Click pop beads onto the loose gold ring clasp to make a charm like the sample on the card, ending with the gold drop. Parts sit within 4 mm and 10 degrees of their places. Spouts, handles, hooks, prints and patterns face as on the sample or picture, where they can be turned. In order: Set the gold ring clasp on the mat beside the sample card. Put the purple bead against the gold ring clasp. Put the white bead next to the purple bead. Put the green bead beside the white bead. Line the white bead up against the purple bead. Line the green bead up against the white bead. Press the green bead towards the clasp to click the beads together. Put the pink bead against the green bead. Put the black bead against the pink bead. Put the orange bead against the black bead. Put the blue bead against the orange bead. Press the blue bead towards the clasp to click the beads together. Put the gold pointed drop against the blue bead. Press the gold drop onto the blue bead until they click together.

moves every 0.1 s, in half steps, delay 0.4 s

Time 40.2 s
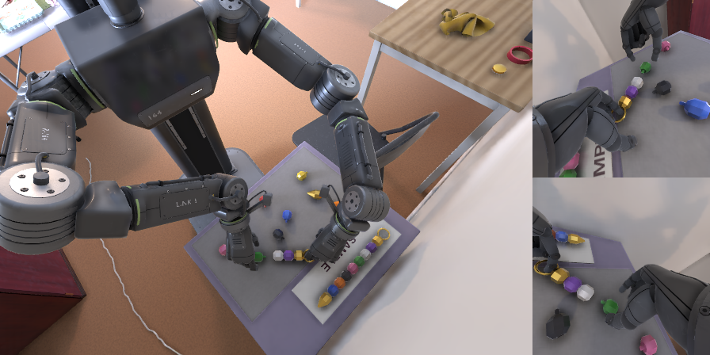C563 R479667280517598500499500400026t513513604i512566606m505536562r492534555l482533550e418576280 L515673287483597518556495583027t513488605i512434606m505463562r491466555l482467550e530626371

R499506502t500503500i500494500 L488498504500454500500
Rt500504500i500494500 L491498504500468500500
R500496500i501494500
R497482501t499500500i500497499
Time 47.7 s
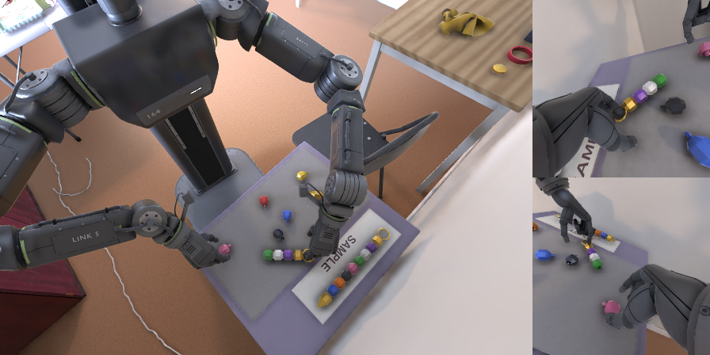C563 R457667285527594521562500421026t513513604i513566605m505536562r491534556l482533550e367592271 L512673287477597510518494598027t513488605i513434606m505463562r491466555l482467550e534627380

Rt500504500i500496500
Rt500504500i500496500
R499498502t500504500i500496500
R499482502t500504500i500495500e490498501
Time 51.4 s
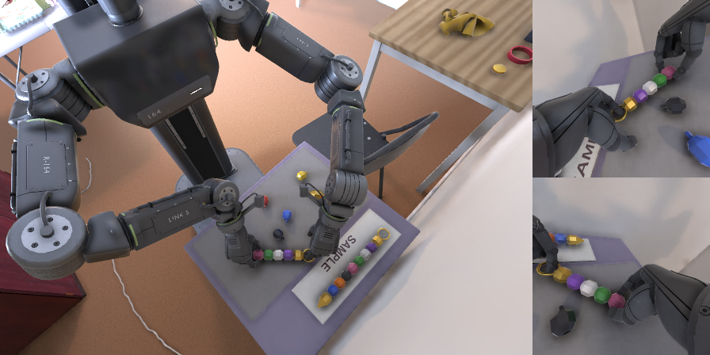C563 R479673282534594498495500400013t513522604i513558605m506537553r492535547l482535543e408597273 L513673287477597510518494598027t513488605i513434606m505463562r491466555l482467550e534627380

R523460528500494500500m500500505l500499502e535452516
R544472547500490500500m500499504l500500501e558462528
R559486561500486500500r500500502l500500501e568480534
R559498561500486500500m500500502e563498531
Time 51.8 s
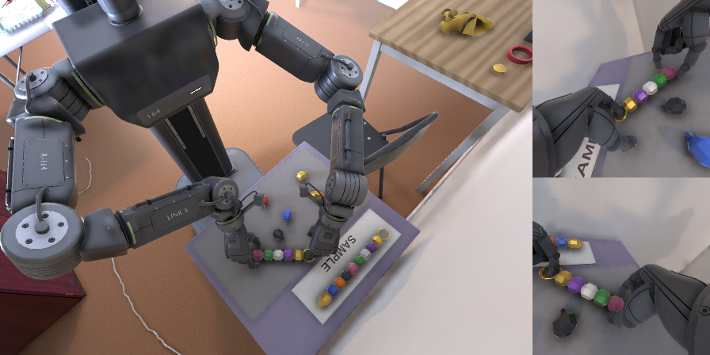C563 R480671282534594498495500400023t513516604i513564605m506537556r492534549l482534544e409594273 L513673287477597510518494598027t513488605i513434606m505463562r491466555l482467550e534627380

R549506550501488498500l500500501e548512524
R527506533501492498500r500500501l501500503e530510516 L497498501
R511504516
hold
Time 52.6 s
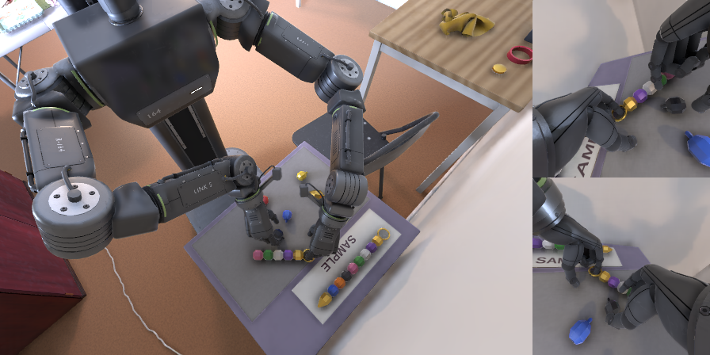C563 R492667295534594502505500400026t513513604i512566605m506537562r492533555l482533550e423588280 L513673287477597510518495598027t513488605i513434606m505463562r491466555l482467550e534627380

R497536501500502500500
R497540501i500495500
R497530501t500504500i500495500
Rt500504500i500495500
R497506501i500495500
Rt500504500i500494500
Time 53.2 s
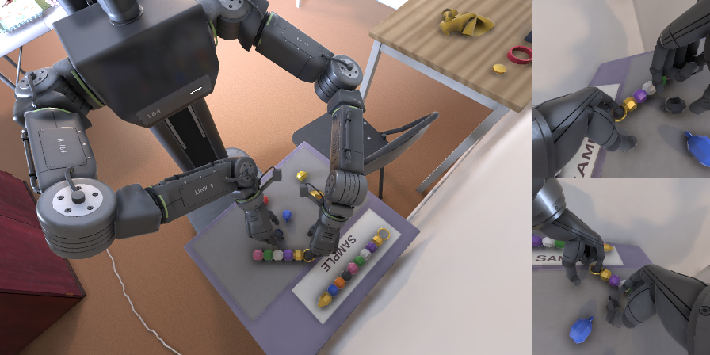C563 R492669295534594502505500400021t513516604i512563605m506537562r492533555l482533550e423590280 L513673288477597510518495598027t513488605i513434606m505463562r491466555l482467550e534627380

R499496502t500504500i500499500
R499482502t500504499i501495498l500500499
R494464499500498500500t501508498i502490497m500500498r500501498l500500498
R476452486498482499500t501512497i502485496m500500497r500500497e460454481
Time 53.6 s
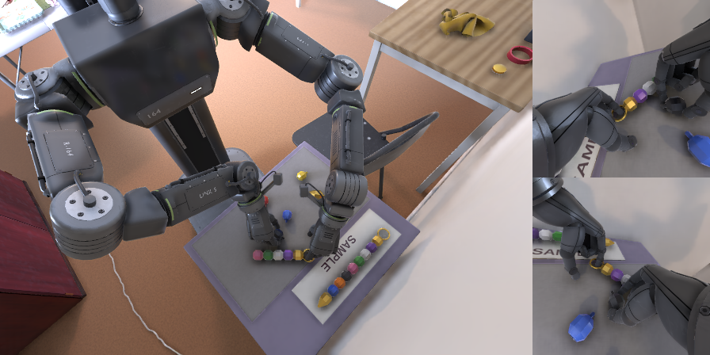C563 R492673295534594502505500400015t513520604i512557606m506537562r492533555l482533550e424593281 L513673287477597510518495598027t513488605i513434606m505463562r491466555l482467550e534627380

R453448470498460499500t501513497i502487497l500500498e416440461
R420462447500430500500t501514496i502487496m500500497r500500498l501500498e348458442
R396480433502408501500r500500498e290496438
R394508436500408500500m500500497r500500498l500500498e288530453
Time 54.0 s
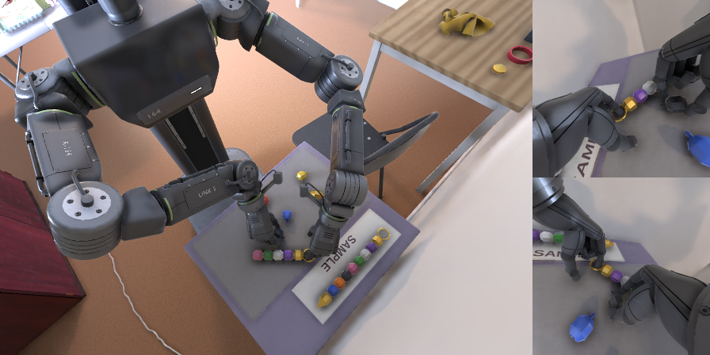C563 R492671295534594502505501400013t513521604i513556605m506537562r492533555l482533549e423592280 L513673287477597510518495598027t513488605i513434606m505463562r491466555l482467550e534627380

R410528448499424497500e328548476
R442544468499452497500t501513497m500500497r500500498l500500498e393558492
R472550485
R491536495
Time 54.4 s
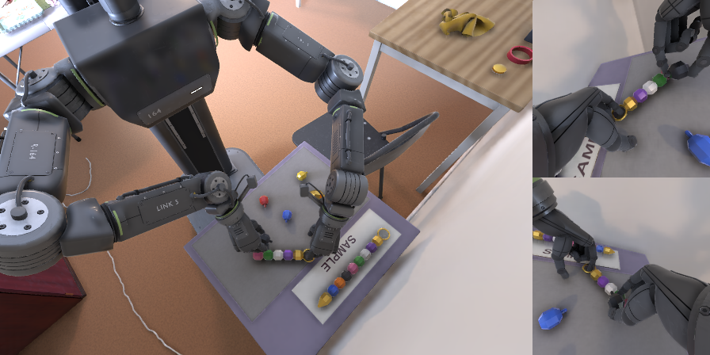C563 R482665288531594513536501407012t513521604i513555605m506537558r492534552l483533547e403585272 L513673288477597510518495598027t513488605i513434606m505463562r491466555l482467550e534627380

Rm500500498r500501498l500501498
hold
R499500502500500500500
hold
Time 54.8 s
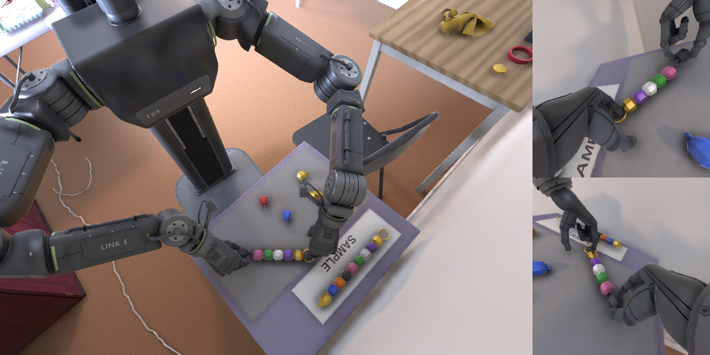C563 R470671281526594523566500425012t513521604i513555605m506537555r492533550l482533545e380593269 L512673287477597510518494598027t513488605i513434606m505463562r491466555l482467550e534627380

Rm500501499r499501499l500501500
R501500503500504500500
R507500504499510502500
R511500504501512503500
R516500505
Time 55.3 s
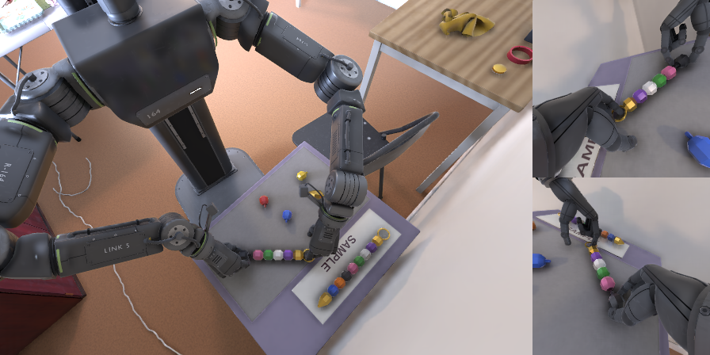C563 R470673281526594523567500425013t513521604i513555605m506537553r492534548l482534543e380595269 L512673287477597510518494598027t513488605i513434606m505463562r491466555l482467550e534627380

R512500503
Rt502514496r500501500
R502500501
hold
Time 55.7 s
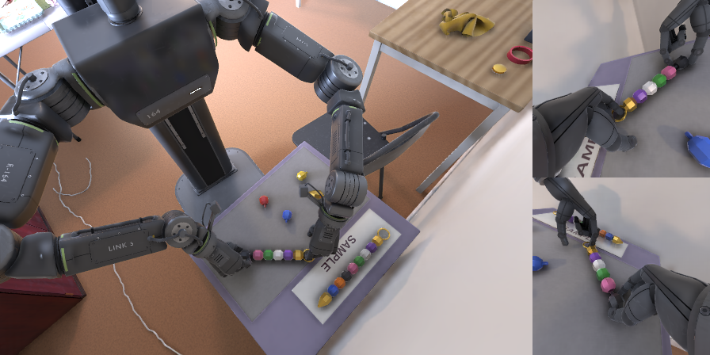C563 R471673281526594522563501422013t513521604i513555605m506538552r491535547l482535543e381596269 L512673287477597510518494598027t513488605i513434606m505463562r491466555l482467550e534627380

hold
R502498501t501507499i501494499 L499482502
Rt499500500i500499500 L502466504
R502498501t500499500i500501500 L517456515500496500500
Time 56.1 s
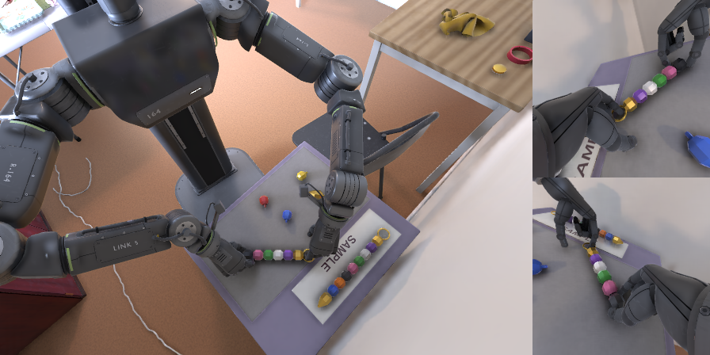C563 R473673281526594522562501422013t513521604i513555605m506538552r491536547l482535543e383596269 L513673287477597510518494598027t513488605i513434606m505463562r491466555l482467550e534627380

Rt500499500i500501500 L538458530500492500500
Rt500498500i500502500 L570472551500486500500
R501496503t500498500i500503500 L594482568500482500500
R501482503t500492500i500508500m500499504r500500501l500500501 L609486579500480500500
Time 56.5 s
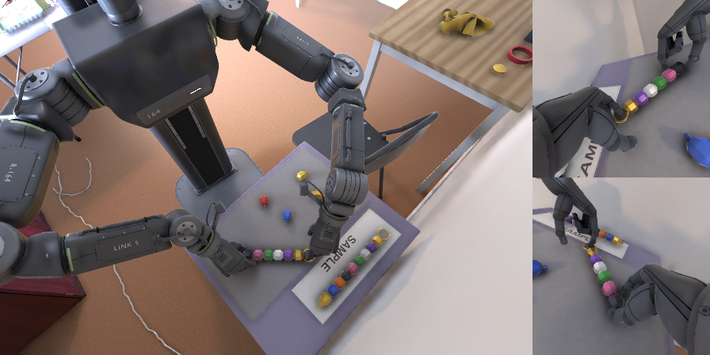C563 R473673281526594522562501422014t513520604i513556606m506538552r491536547l482535543e384596269 L513671288477597510518494598027t513488605i513434606m505463562r491466555l482467550e534626380

R502466504t500494500i500508500m500498506r500498505l501498503 L614482582500478500500
R521456512500498500500m500499507r500499504l500498504 L615478585500478500500e523468582
R547458526501494498500m500500505l500499502 L611476583501478498500e519468574
R584470546503490495500i499501500m499500504r500500502l500500501e580490506 L597478572501482498500
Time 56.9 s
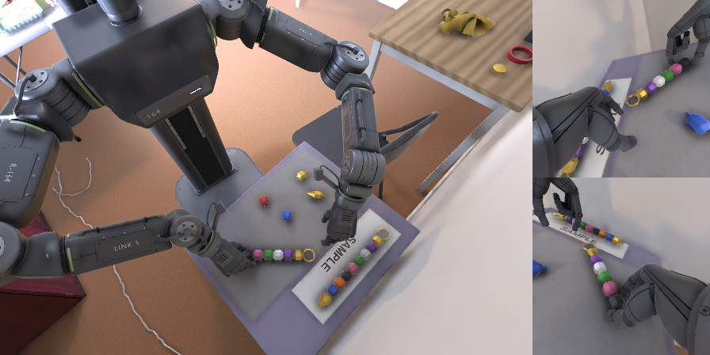C563 R473673281526594522562501422018t513518604i513559605m506538552r491536547l482535543e384596269 L525666296476597508510495599027t513488605i513434606m505463562r491466555l482467550e538623388

R616484560504486493500l500500501e607504512 L575484554500486500500
R633494570505484491500m500500502r500500502e627514522 L545490534500492500500
R640498574506482490500r500500502l500500501e630516531
R641498575506482490500l501500501e630516543 L506496506
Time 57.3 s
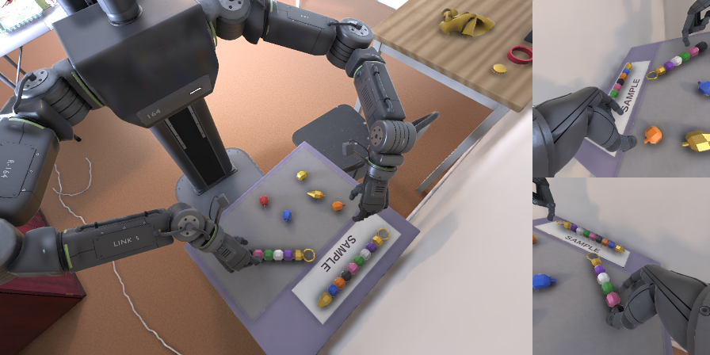C563 R478667284526594523564501423026t513512604i513566606m506536560r492534551l482533547e386592269 L544662309476597504497495600027t513488605i513434606m505463562r491466555l482467550e542619403

R640500577508482491500r500500502l501500501e627518553
R641498575508484491500l500500501e621522563
R638498573508484491500l500500501e618526571
R618502564505486491500l500500501e601526569
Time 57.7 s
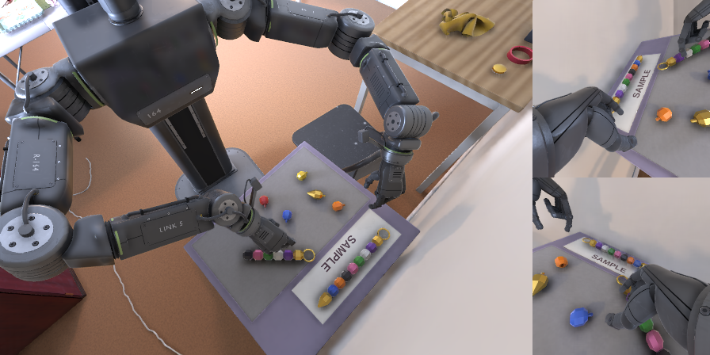C563 R500666295527592528570501429027t513512604i512566606m505536562r492534554l482533548e405593272 L552661315475597503493495600027t513488605i513434606m505463562r491466555l482467550e543616409

R591508550504490493500e576534560
R554506530503494495500e543528537
hold
R505500503
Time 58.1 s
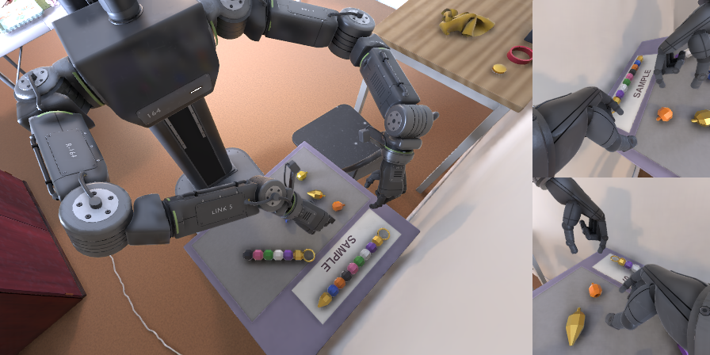C563 R524666307528589535577501437027t513512604i512566606m505536562r492534555l482533549e426596282 L552661315475597503493495600027t513488605i513434606m505463562r491466555l482467550e543616409

hold
hold
hold
R497518501t500505500i500495500e502528504
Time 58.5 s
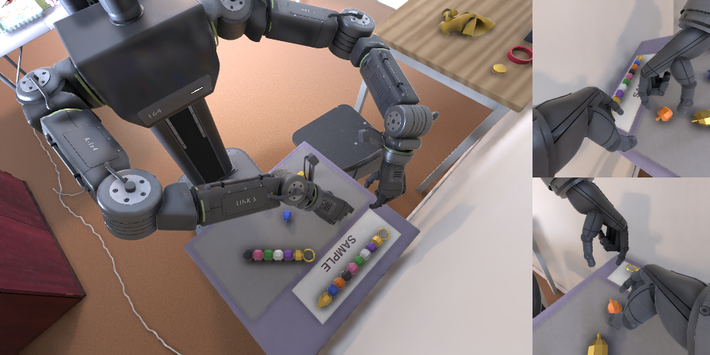C563 R533667313528588538580501439027t513512604i512566606m505536562r492534555l482533549e435600289 L552661315475597503493495600027t513488605i513434606m505463562r491466555l482467550e543616409

R497536501e497548505
R496540500t500505500i500494500e499554506
R496530500t500504500i500494500e497542505
R497516501t500504500i500494500e500526504
R497506501t499504500i500494500
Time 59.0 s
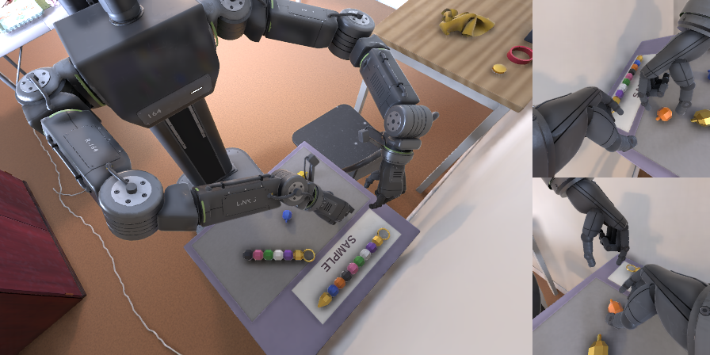C563 R533668313529588538580500440024t513514604i512564606m505536562r492534555l482533549e435601289 L552661315475597503493495600027t513488605i513434606m505463562r491466555l482467550e543616409

Rt500504500i501494500
R497496501t500501500i501497500
R497482501t500506499i501493498m500500499r500500499e497500498
R491464499t501511497i502488496m500500497r500500497l500500498
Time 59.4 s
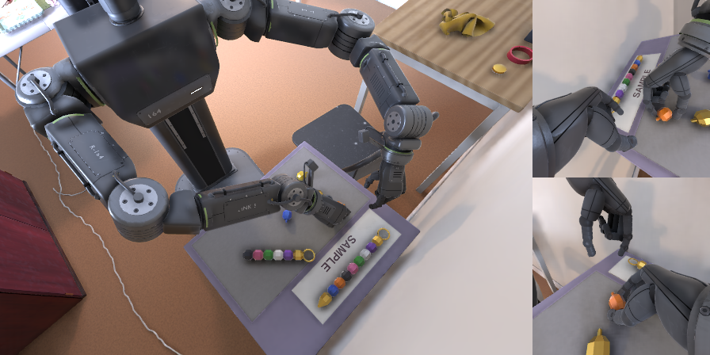C563 R533673312529588538580500439015t513519604i512557606m506536562r492534555l482533549e434608290 L552661315475597503493495600027t513488605i513434606m505463562r491466555l482467550e543616409

R469450489500502500500t501514496i501486495l501500498
R438446475500504500500m500500497
R398460456500508500500t502515496i502487496m500500497r500500498l501501498
R363478441500510500500r500500498e379484425
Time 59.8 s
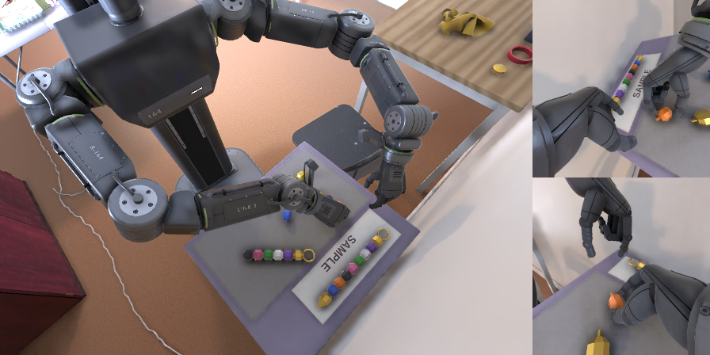C563 R533673312529588538580500439014t513519605i513555606m506536562r492534555l482533549e434608290 L552661315475597503493495600027t513488605i513434606m505463562r491466555l482467550e543617409

R339492430500512500500m500500497r500500498l500500498e356490428
R331496427500514500500e343490439
R329498428500514500500t501514497m500500497r500500498l500500498e330490452
R329500428502514501500e326488468
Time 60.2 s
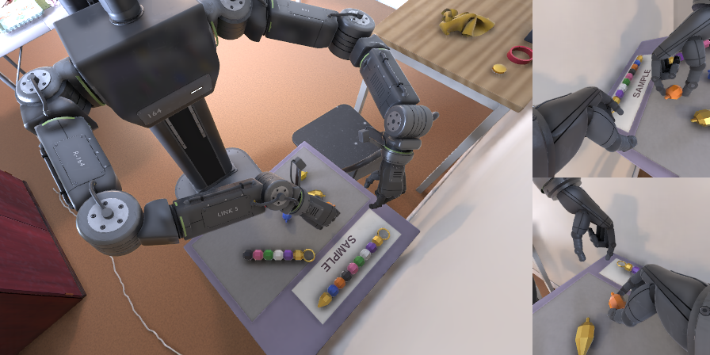C563 R523665308530588537578500437013t513520604i513554605m506537558r492534552l483534547e426605283 L552661315475597503493495600027t513488605i513434606m505463562r491466555l482467550e543616409

R327500427502512501500e323484485
R332504430502512501500m500501498r500501498l500501499e327484501
R355518439502510501500e355492513
R386534453502508501500
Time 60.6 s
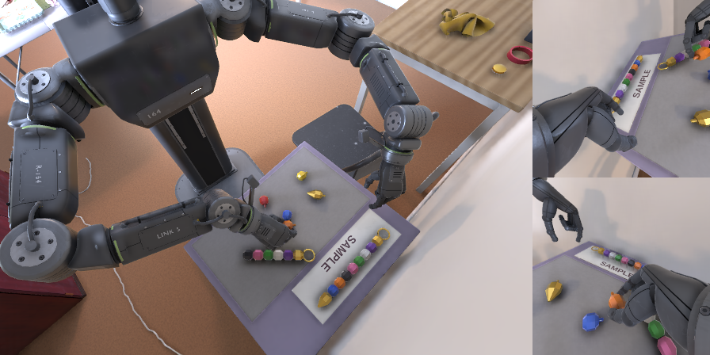C563 R496664295533588533572499431013t513520604i513554605m506537555r492534550l482534545e400604272 L552661315475597503493495600027t513488605i513434606m505463562r491466555l482467550e543616409

R429548471
R466550487
R488538497499502502500r499501499l500500499
hold
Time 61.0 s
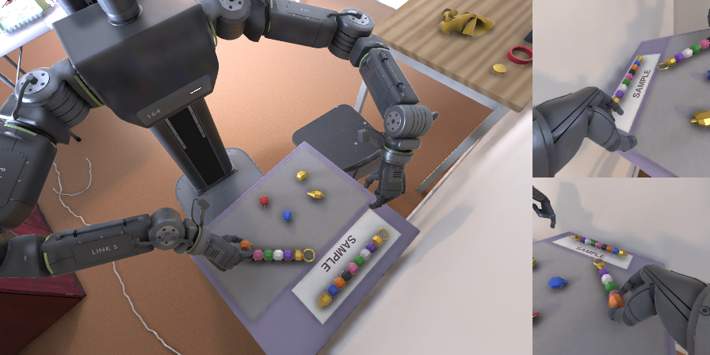C563 R470665284536588532567499426013t513520604i513554605m506538553r492535548l482535543e372602270 L551660315475597503493495600027t513488605i513434606m505463562r491466555l482467550e543616409

hold
hold
hold
hold
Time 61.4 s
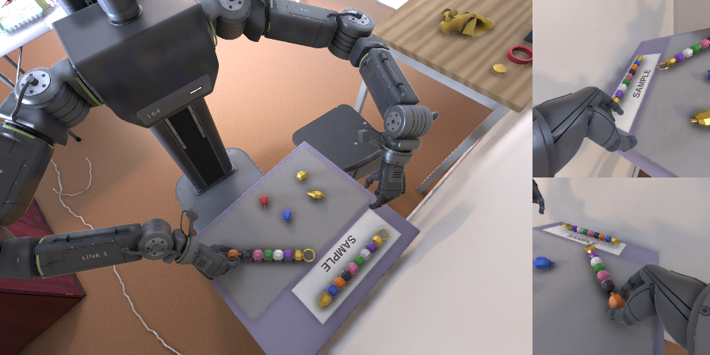C563 R464673281535588531566500425013t513520604i513554605m506538553r491536547l482535543e364605273 L552661315475597503493495600027t513488605i513434606m505463562r491466555l482467550e543616408

R506500501500502500500
R511500502499504502500t502515496
R515500502
R515498502499504502500
hold
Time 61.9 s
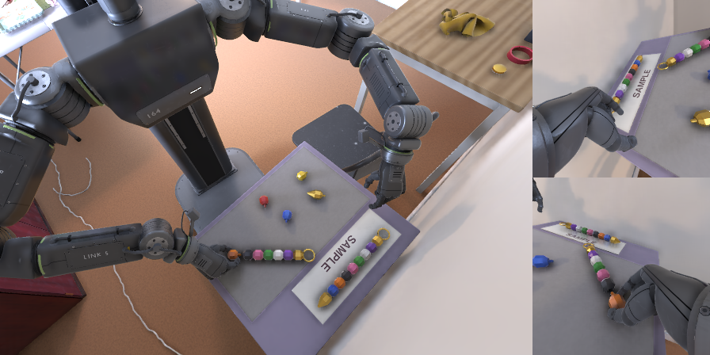C563 R464673281535588531566500425013t513520604i513554605m506538553r491536547l482535543e364606273 L552661315475597503493495600027t513488605i513434606m505463562r491466555l482467550e543616409

hold
hold
hold
R502500501t501507498i501493498
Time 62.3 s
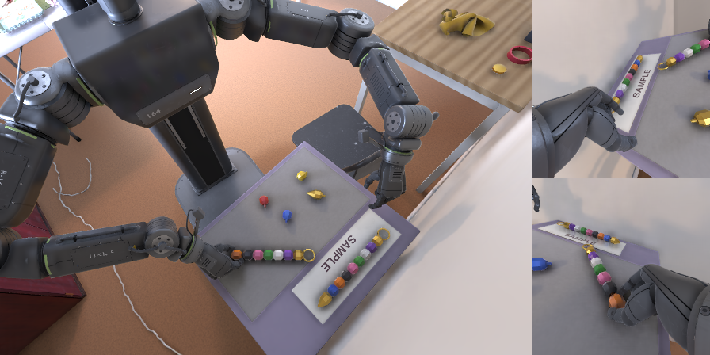C563 R466673281535589530564500423013t514520604i513554605m506538553r491536547l482535543e366607272 L552661315475597503493495600027t513488605i513434606m505463562r491466555l482467550e543616408

Rt500499500i500499500
Ri500501500
Rt500499500i500502500
Rt500499500i500502500
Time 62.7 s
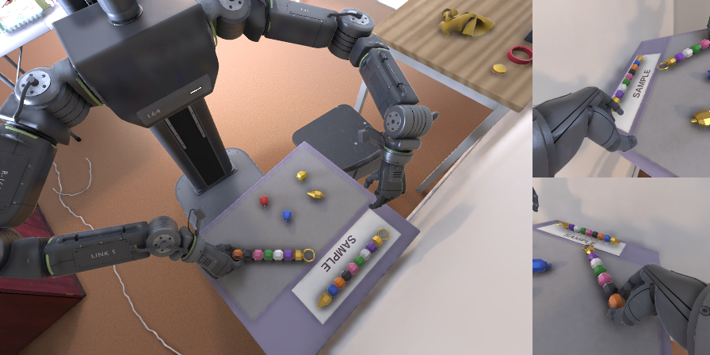C563 R467673281535589530564500423013t514520604i513554605m506538553r491536547l482535543e367607272 L551661315475597503493495600027t513488605i513434606m505463562r491466555l482467550e543616409

R499496502t500498500i500503500
R499480502t500492500i500511500m500499504r500499503l500499503
R502464504t500494500i500510500m500500505
R519456518499500502500i500507500m500500505r501498504l501499505e524472491
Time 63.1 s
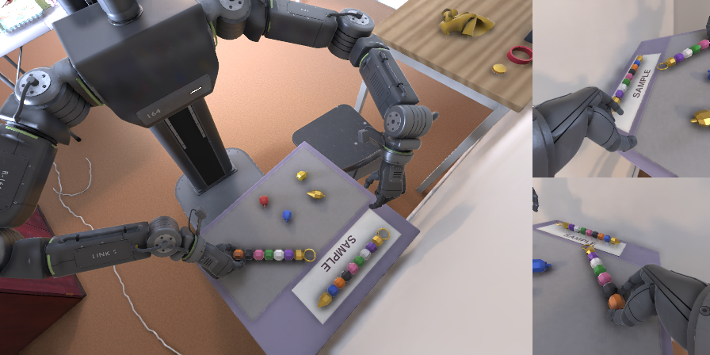C563 R467674281535589530564500423016t513518604i513556606m506538553r491536547l482535543e367607272 L552661315475597503493495600027t513488605i513434606m505463562r491466555l482467550e543616409

R543458537498500503500t499500500m500500505r500499504l501499503
R576472564494500506500m500500504r500500503l500500501
R603484585492500509500m500499504r500500503l500500501e640508493
R620494600491500511500l500500501e667514504
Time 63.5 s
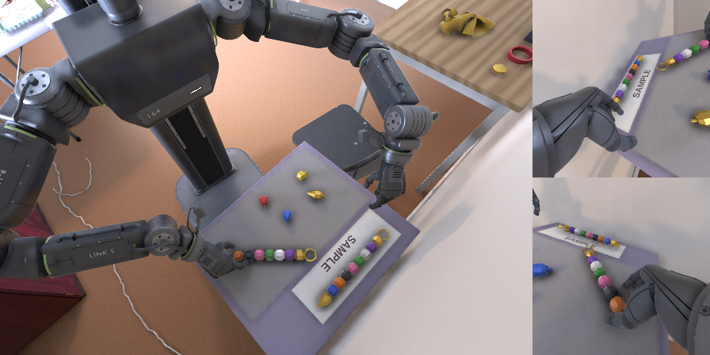C563 R467670281535589530564500423027t513512604i513566606m506537556r491535550l481534545e367606272 L552661315475597503493495600027t513488605i513434606m505463562r491466555l482467550e543616409

R622496603489500510500r500500502e678514522
R606500591490502508500l500500501e654514531
R582506573491502507500r500500501l500500501e618514533
R548506545e573510525
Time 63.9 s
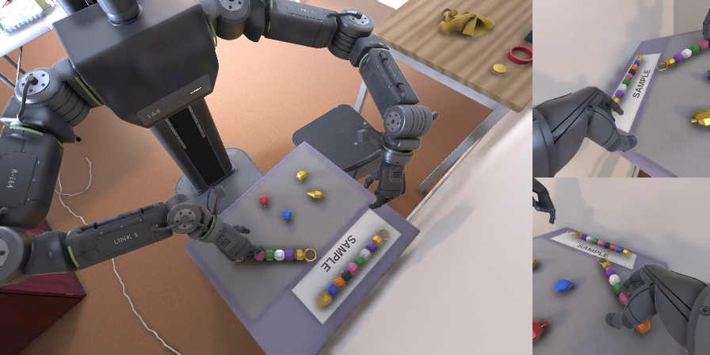C563 R478666290533590528564501423027t513512604i513566606m506537561r492534553l482533547e380604270 L551661315475597503493495600027t513488605i513434606m505463562r491466555l482467550e543616408

R522502522l501500501e534506513
Re510502503
hold
hold
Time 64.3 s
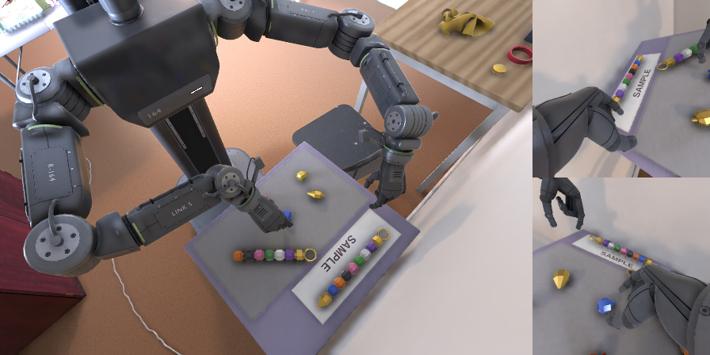C563 R497667306527594522563500422026t513513604i513567606m506536562r492534555l482533549e407606274 L552661315475597503493495600027t513488605i513434606m505463562r491466555l482467550e543616409

hold
R497518501t500505500i499495500 L479502488500502500500
R498536499 L457506474500506500500
R497540501t500505500i500494500 L426514451500512500500
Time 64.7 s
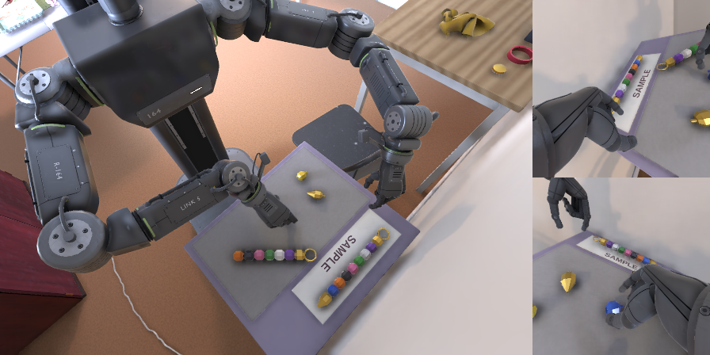C563 R499667307527594522563500422026t513513604i513567606m506536562r492534555l482533550e411607275 L552661315475597503493495600027t513488605i513434606m505463562r491466555l482467550e543616409

R497530501t500504500i500493500 L405518436500518500500
R497516501t500504500i500494500 L389520424500520500500
Rt500504500i500493500 L383520423500522500500
Rt500504500i501493500 L383512423500522500500
R497498501t500502499i500496499 L386508425500520500500e474514410
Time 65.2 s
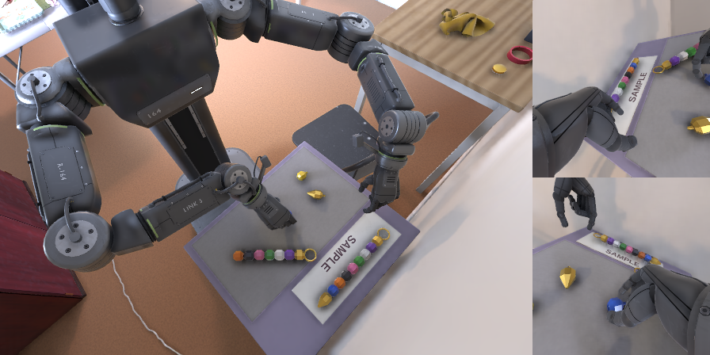C563 R499671307527594521563500422019t513517605i512562606m506536562r492534555l482533550e411610276 L546662311475597504495495600027t513488605i513434606m505463562r491466555l482467550e543618406

R497482501t500507498i501492497m500500499r500500499l500500499e502484497 L402512434498518499500
R494466499502496501500t501513497i502487496m500500497r500500497l500500498e493472491 L421522448498514499500
R483450490506480506500t501515497i502487496e476448481 L453528470
R468448479510460511500i502487496m500500497l501500498e451432473 L475528487
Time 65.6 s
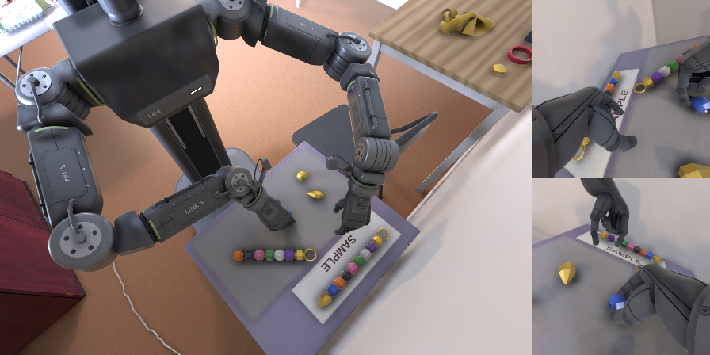C563 R499673307527594522563500422014t513520605i512556606m506536562r492534555l482533550e411611276 L530665300476597507506494600027t513488605i513434606m505463562r491466555l482467550e540623393

R451462466512436514500m500500497r500500498l501500498e436420471 L490526497
R438478456515418518500r500500498e434414477 L496520500e495506497
R430490449511408516500t501514496m500500497r500500498l500500498 L499516502e495508497
R431490445509406512500
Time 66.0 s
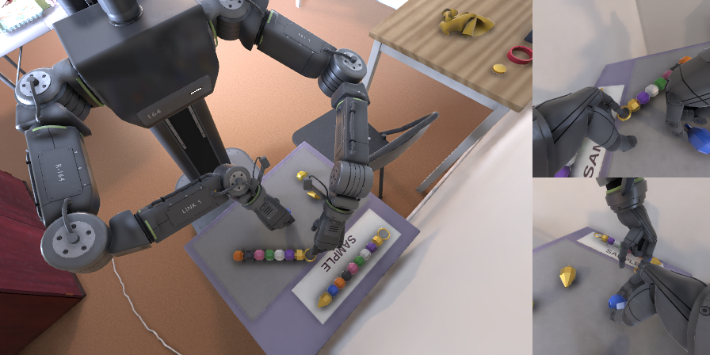C563 R498669307525594523565501424013t513520604i513554605m506536560r492534553l482533548e410607275 L514668289477597509517494598027t513488605i513434606m505463562r491466555l482467550e536625382

R432492446505404508500m500500497r500500498l500500498
R425494446504394500500 L499500502
R413496446504384493500
R404496443506376485500m500501499r500501498l500501499
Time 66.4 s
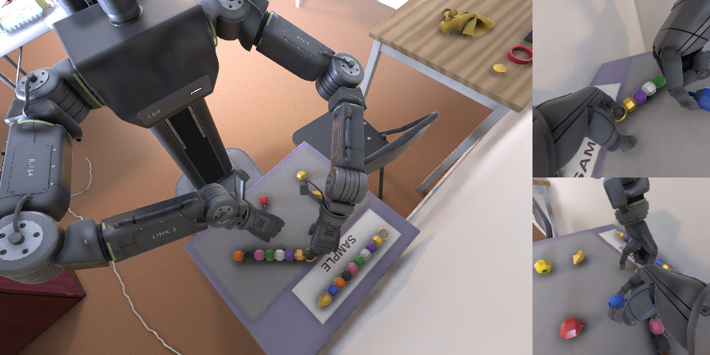C563 R488665301502593536590514458012t513521605i513554605m506536557r492534551l483533546e400594271 L513673288477597509517495598027t513488605i513434606m505463562r491466555l482467550e535626381

R402500442511376478500
R416514450515394479500e497546505
R432532462516416481500e516532505
R458544477512446488500e525524505
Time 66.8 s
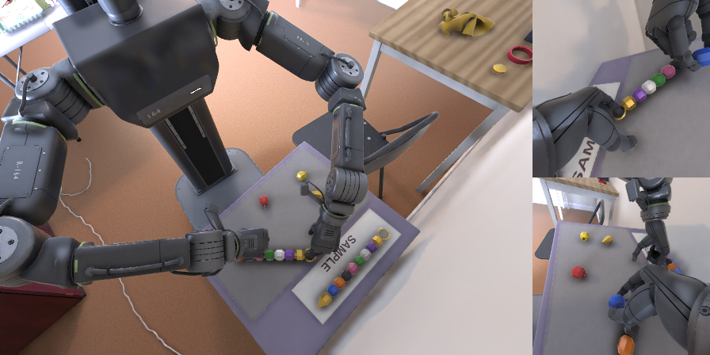C563 R476664291479593531598517514012t513521604i513554605m506536554r492534549l482533544e391597270 L513673288477597509517495598027t513488605i513434606m505463562r491466555l482467550e534627381

R478550489e525518505
R492538498m500501499r499501499l500501499
hold
hold
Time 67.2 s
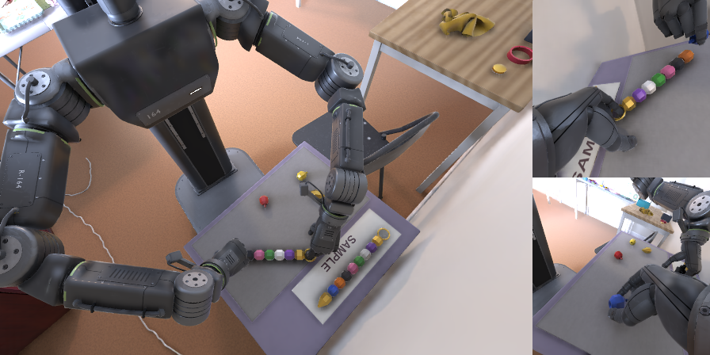C563 R462665283474594523575505566013t513521604i513554605m506537553r492535548l482534543e388606270 L513673288477597509517495598027t513488605i513434606m505463562r491466555l482467550e534627381

hold
hold
R501500503
R505500503
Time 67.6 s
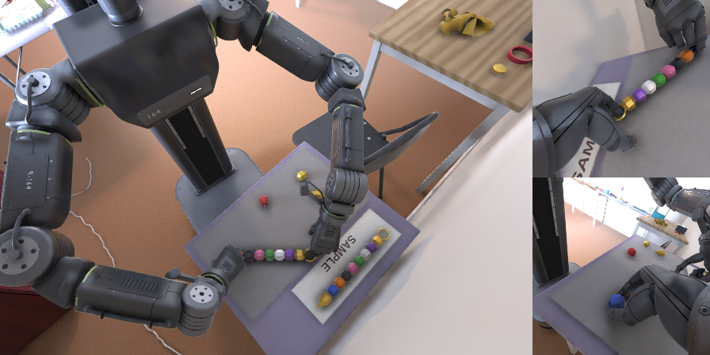C563 R459673281473594522563500578013t513521604i513554605m506538553r491535547l482535543e391608271 L513673288477597509517495598027t513488605i513434606m505463562r491466555l482467550e534627381

R510500503
R512498503
hold
hold
R501500503
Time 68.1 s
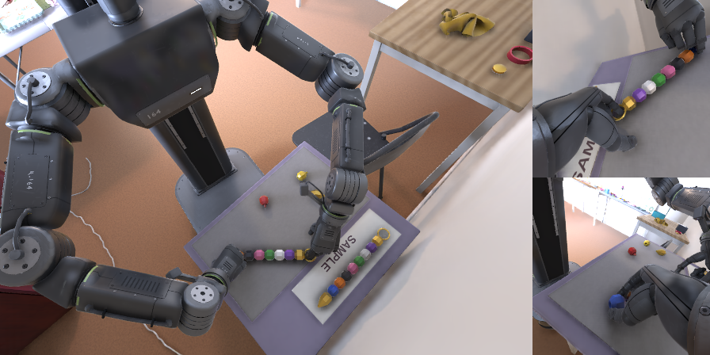C563 R459673281473594522563500578013t513521604i513554605m506538552r491535547l482535542e391608271 L513673288477597509517495598027t513488605i513434606m505463562r491466555l482467550e534627381

hold
hold
hold
Rt500507498i501493498
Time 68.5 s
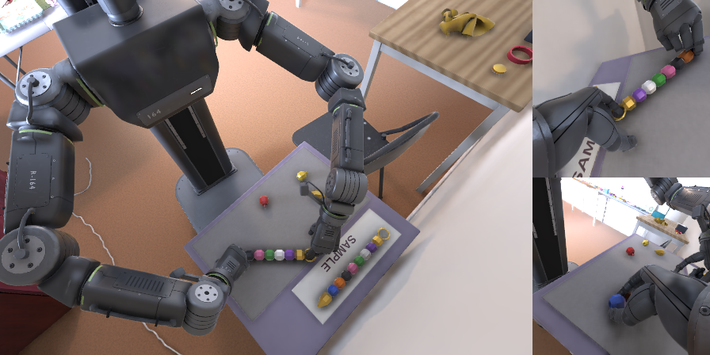C563 R461673281473594522563500578013t513521604i513554605m506538552r491535547l482535542e393608271 L513673288477597509517495598027t513488605i513434606m505463562r491466555l482467550e534627381

R502498501t499500500i500499500
Rt500499500i500501500
Rt500499500i500502500
Rt500498500i500502500
R499496502t500498500i500503500
R499482502t500492500i500509500m500499504r500500502l500499503 L496498502
R499466502500504500500t500494500i500509500m500498506r500499503
R496456502502522501500t500496500m499498506r500499506l501498505
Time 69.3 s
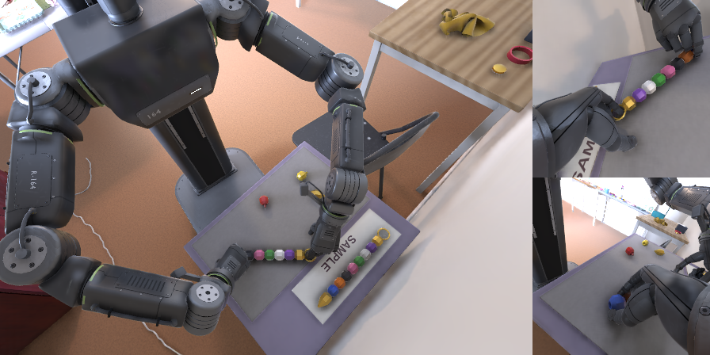C563 R461673281473594522563500578016t513519604i512556606m506538552r491535547l482535542e393608271 L513673288477597509517495598027t513488605i513434606m505463562r491466555l482467550e534627381

R491458504502544501500m499500505l500499502
R485472505503576502500m500500504l500500501e411474493
R480486507505602503500r500500502l500500501 L497498501500498500500
R476494509508620502500m500500502
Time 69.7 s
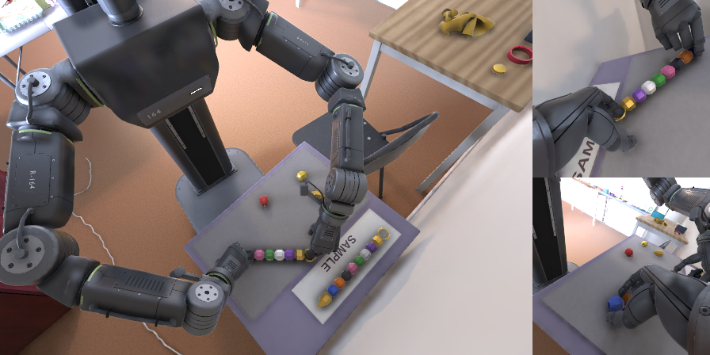C563 R461671281473594522563500577025t512513604i512564606m506537556r491535549l481534544e393607271 L513673288477597509517495598027t513488605i513434606m505463562r491466555l482467550e534627381

R475498511509626501500r500500502e388460512
R479496511508612498500l501500501e416450513
R484496511507592497500l501500501e445446509
R488496512507578497500l500500501e470456508
